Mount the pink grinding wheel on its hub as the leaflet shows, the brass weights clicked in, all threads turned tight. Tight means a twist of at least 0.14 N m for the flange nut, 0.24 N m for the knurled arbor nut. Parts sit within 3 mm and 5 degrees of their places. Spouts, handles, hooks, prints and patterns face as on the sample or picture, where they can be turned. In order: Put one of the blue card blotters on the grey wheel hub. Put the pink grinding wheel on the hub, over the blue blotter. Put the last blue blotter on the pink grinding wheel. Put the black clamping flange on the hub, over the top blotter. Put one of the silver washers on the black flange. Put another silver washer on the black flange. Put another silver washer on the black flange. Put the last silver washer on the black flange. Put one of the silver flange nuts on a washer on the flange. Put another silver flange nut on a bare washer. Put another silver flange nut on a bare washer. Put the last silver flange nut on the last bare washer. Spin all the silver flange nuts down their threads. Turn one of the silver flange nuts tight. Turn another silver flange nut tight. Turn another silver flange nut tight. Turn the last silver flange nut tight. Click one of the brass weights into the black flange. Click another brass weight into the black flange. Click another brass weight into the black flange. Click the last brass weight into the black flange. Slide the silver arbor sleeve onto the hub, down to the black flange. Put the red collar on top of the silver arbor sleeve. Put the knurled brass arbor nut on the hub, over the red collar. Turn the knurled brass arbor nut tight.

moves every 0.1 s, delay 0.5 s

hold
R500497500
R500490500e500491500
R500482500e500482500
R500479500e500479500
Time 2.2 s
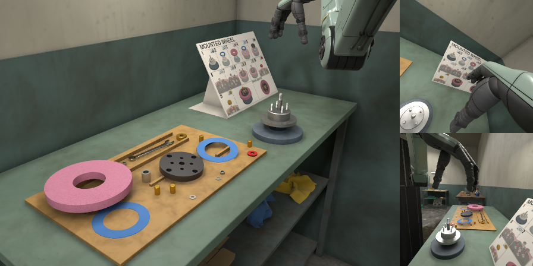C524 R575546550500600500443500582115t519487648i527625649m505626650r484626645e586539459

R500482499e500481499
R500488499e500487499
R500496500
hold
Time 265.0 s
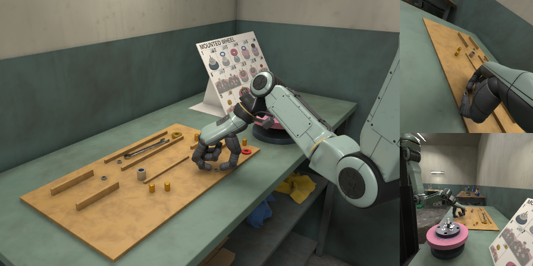C524 R512621458498600500400498499006t522538629i524575630m508552589r487548579e580584388

Rt500504500i500495500
Rt500500499i500499499
Rt500503498i500498498m500500498r500500498
Rt501503498i501497498m500500496r500500496
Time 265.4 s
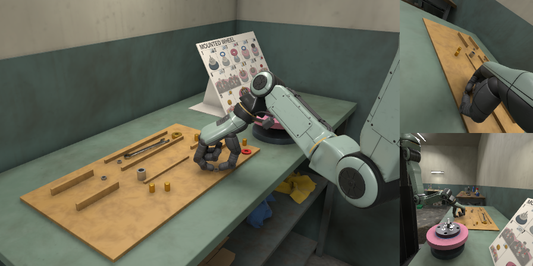C524 R512621458498600500400498499001t522540629i524569630m508552589r487548579e580584388

Rt501504498i501496498
Rm500500496r500500496
Rm500500496r500500497
Rm500500496r500500497
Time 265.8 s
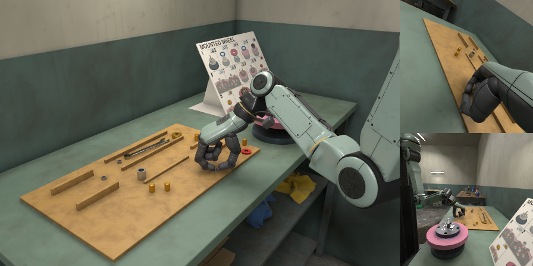C524 R512621458498600500400498499000t522541629i525567631m508552589r487548579e580584388

Rm500500496r500501497
hold
Rm500501497r500501498
hold
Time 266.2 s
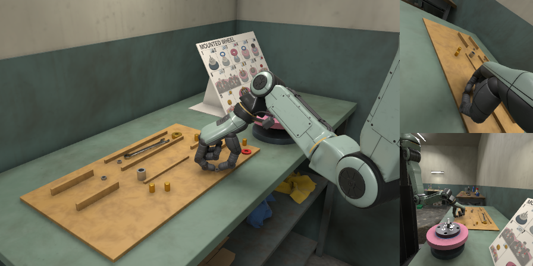C524 R512621458498600500400498499000t522541628i525567631m508552584r487548575e580584388

Rr500501498
R500497500
R501491501
R505483506500503500500
R512474513500507500500
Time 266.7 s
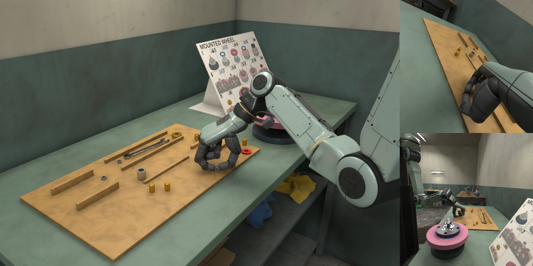C524 R512621458498600500400498499000t522541628i525567631m508553579r487550571e580584388

R520471522500510500500
R527473529500514499500
R531476534500516499500
R533479536500517499500
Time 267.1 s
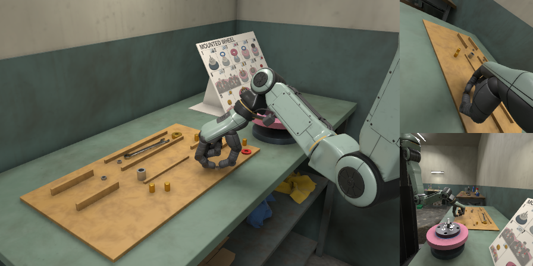C524 R513618459498600500400498499000t522541628i525567631m508553578r487550569e580584389

R533482536500517499500
R533483536500517499500
R534483537500518499500
R534483537500518499500
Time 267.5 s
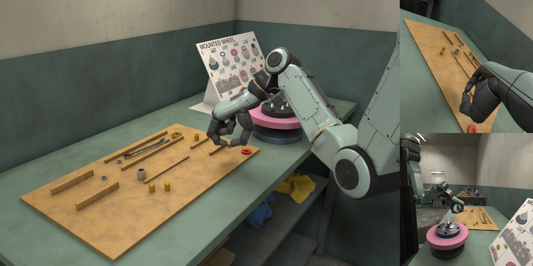C524 R523606469498600500402498517000t522541628i525567631m508553578r487550569e580583393

R533482537500517499500
R533482536500517499500
R533483536500518499500
R533483536500518499500
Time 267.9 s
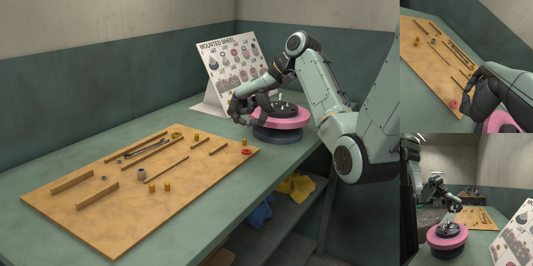C524 R538598486498600500410498543000t522541628i525567631m508553578r487550569e582581401

R534484536500517499500
R534486537501517499500
R531494534501517499500
R526507530500515499500
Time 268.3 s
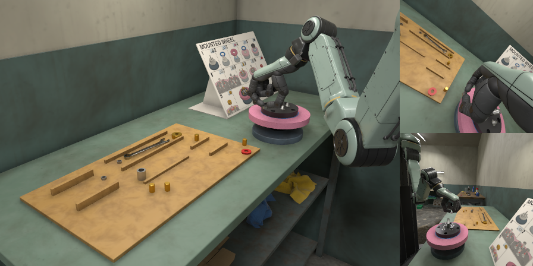C524 R553590502499600499424500565000t522541628i525567631m508553578r487550569e585577411

R518514521501510499500
R509515510501505499500
R502512503
hold
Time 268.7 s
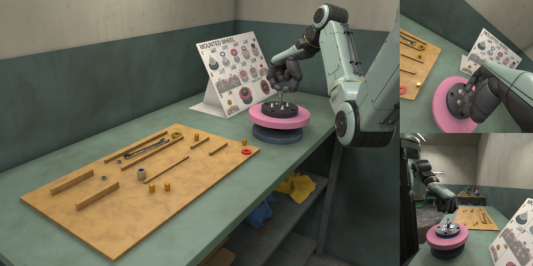C524 R568584518499600499445500583000t522541628i525567631m508553578r487550569e589572422

hold
hold
hold
hold
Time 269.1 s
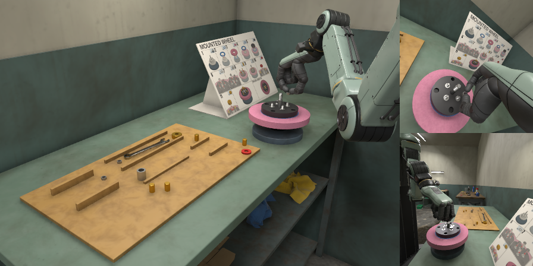C524 R575588526500600499456501590000t522541628i525567631m508553578r487550569e590570425

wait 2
R500505500501500501500
R501510500502500502500
R501512500502500502500
R501511500502500502500
R500509500
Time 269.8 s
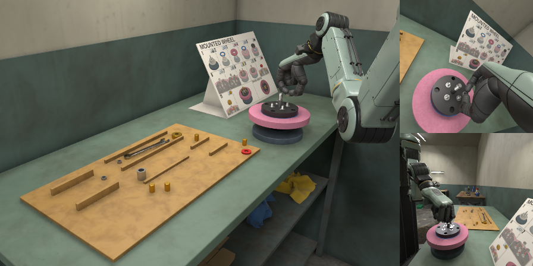C524 R575590526500600499456501590000t522541628i525567631m508553578r487550569e590570424

R500507500501500501500
R500506500
R500506500
R500503500
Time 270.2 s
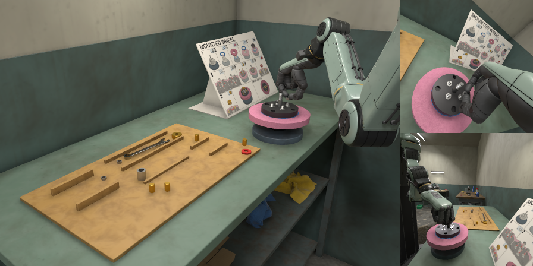C524 R575593526498600501456498590000t522541628i525567631m508553578r487550569e591572422

hold
hold
Rt500502500i500498499
Rt500501500i500500501
